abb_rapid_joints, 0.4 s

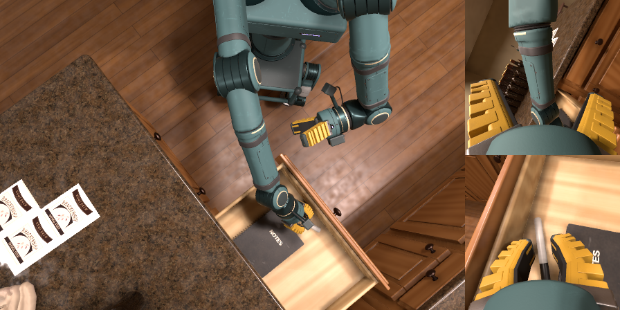R joints -13 83 -1 52 34 25 95, 738 140 818, 33 60 -73, 90 -43 5, 25. L joints -39 51 -59 127 114 98 -44, 521 59 1055, 44 -89 -11, -38 -7 -92, 85. Torso joints 111. Camera 694 -86 1972, -11 -1 -99, -12 99 0
T_ROB_R: MoveAbsJ [-13.2,83.2,-0.7,51.9,34.3,25.3,95.4], vmax, fine, tool0;
T_ROB_R: g_MoveTo 24.6;
T_ROB_L: MoveAbsJ [-38.8,50.9,-59.3,127.1,113.7,97.5,-43.5], vmax, fine, tool0;
T_ROB_L: g_MoveTo 84.9;
Set_torso [110.8];

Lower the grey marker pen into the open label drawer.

T_ROB_R: MoveAbsJ [-15.0,71.9,-2.5,60.4,34.0,28.1,97.7], vmax, fine, tool0;
T_ROB_R: g_MoveTo 62.8;
T_ROB_L: MoveAbsJ [-38.9,50.9,-59.3,127.2,113.7,97.5,-43.5], vmax, fine, tool0;
T_ROB_L: g_MoveTo 84.8;
